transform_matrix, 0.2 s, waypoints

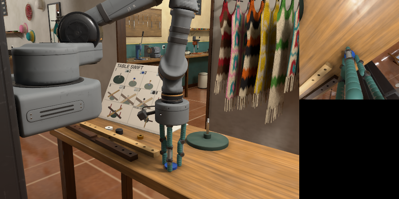R 380 -95 16, 0 0 -100, 0 -100 0, 37. Base. Camera -197 -560 400, 70 67 -24, 69 -72 -1
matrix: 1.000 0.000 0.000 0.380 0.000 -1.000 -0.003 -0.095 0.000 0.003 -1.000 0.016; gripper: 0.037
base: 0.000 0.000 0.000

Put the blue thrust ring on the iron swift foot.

matrix: 1.000 0.000 0.000 0.399 0.000 -1.000 0.000 -0.094 0.000 0.000 -1.000 0.066; gripper: 0.027
